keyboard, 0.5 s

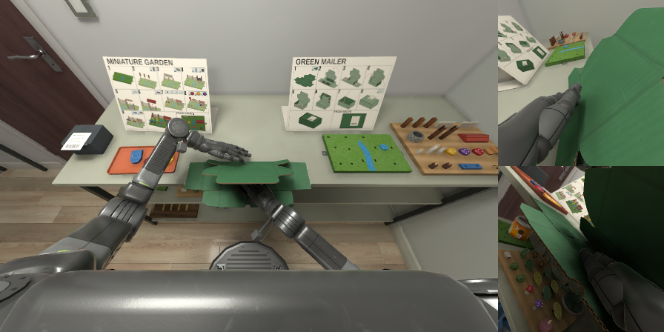R 7 635 267, -24 91 35, -53 -42 74, 30, tips 56 104 74, 26 144 97, 4 154 102, -18 144 98, -40 123 85. L -90 554 352, 26 89 -36, -95 16 -28, 17, tips 55 -104 74, 27 -120 116, 4 -152 104, -17 -145 97, -40 -123 85. Base. Head 0 55. Camera 1382, 0 84 55, 100 0 0

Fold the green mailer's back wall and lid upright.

R> a4 r15 w7 i2 j2 x14 index 0 -3 1 ring 0 2 -1 L> d3 f17 w91 i6 q3 l9 z9 index -1 -20 -14
